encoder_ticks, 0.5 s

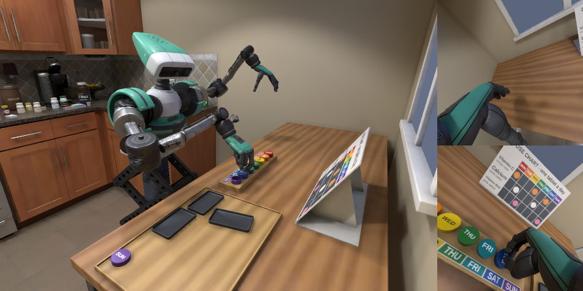R joints 83 42 -74 121 45 -95 80, 495 -85 63, 0 0 -100, 99 -14 0, 4, tips 16 40 121, 23 59 124, 6 59 123, -10 40 65, -21 39 58. L joints 124 85 -72 112 78 -104 45, 430 421 309, 1 0 -100, -91 -42 -1, 96, tips 15 12 123, 21 -106 124, 4 -106 125, -13 -107 122, -28 -104 102. Torso joints 209. Base. Camera 776 -893 464, -41 85 -34, 90 43 0
2993,2523,1201,3425,2557,969,2957,4,16,40,121,23,59,124,6,59,123,-10,40,65,-21,39,58,3456,3016,1230,3320,2939,869,2556,96,15,12,123,21,-106,124,4,-106,125,-13,-107,122,-28,-104,102,209,0,0,2048

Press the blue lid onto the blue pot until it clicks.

2970,2523,1185,3418,2528,989,2963,18,15,30,124,24,63,125,6,64,125,-10,40,66,-21,39,59,3454,3012,1228,3316,2937,870,2556,96,15,12,123,21,-106,124,4,-106,125,-13,-107,122,-28,-104,102,209,0,0,2048
